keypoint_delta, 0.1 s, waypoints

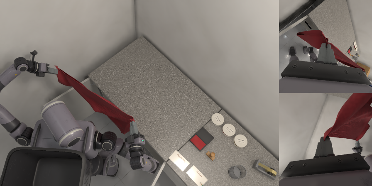R -52 1217 339, -11 14 98, -80 58 -17, 3. L -526 1220 667, 55 80 22, 83 -53 -15, 3. Camera 2509, -1 92 39, 100 1 0

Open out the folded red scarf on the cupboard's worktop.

R500500499497502500504497502 L499500499497502502505497501
